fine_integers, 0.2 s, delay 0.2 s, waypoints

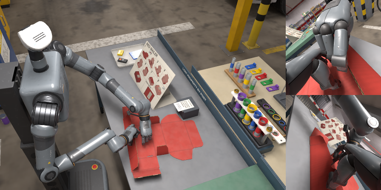R 447 -79 57, 39 20 -90, 50 77 39, 29, tips 16 15 108, 27 78 109, 6 44 75, -13 41 66. L 503 -83 18, -5 0 -100, -6 100 1, 32, tips 15 -10 123, 26 -74 124, 6 -44 74, -13 -40 67. Base. Camera 327 -996 1353, 13 69 -71, 98 -19 0
44695,-7932,5728,8468,26511,4546,2950,1618,1492,10793,2683,7805,10928,560,4379,7515,-1315,4066,6625,50299,-8312,1815,972,-30912,-60,3223,1501,-1032,12341,2603,-7416,12414,560,-4393,7429,-1311,-4030,6660,0,0,0

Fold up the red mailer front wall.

44888,-7877,5513,8456,26700,4635,3037,1599,1372,10828,2617,7732,10913,560,4380,7525,-1317,4065,6634,49982,-7956,319,1055,-30680,-85,4957,1906,-416,12352,2827,-9590,12423,560,-4401,7451,-1320,-4042,6717,-1,0,-10
